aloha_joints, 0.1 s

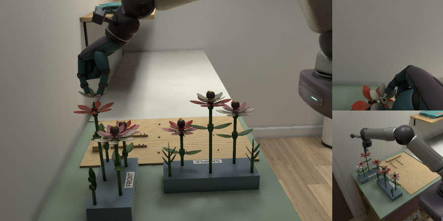R joints -34 51 -26 55 -5 46 58, 747 210 287, 8 14 -99, 86 -50 0, 14, tips 15 27 124, 15 67 125, 7 44 69, -10 41 61, -21 40 56. Torso joints 712. Base. Camera 572 1075 532, 0 -94 -33, -100 1 -4
[-0.586, 0.895, -0.450, 0.958, -0.090, 0.805, 1.015, 0.14, 0.015, 0.027, 0.124, 0.015, 0.067, 0.125, 0.007, 0.044, 0.069, -0.010, 0.041, 0.061, -0.021, 0.040, 0.056, 0.712, 0.000, 0.000, 0.000]

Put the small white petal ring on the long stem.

[-0.591, 0.907, -0.451, 0.944, -0.090, 0.811, 1.023, 0.10, 0.015, 0.029, 0.124, 0.015, 0.064, 0.125, 0.007, 0.044, 0.069, -0.010, 0.041, 0.062, -0.021, 0.040, 0.056, 0.712, 0.000, 0.000, 0.000]
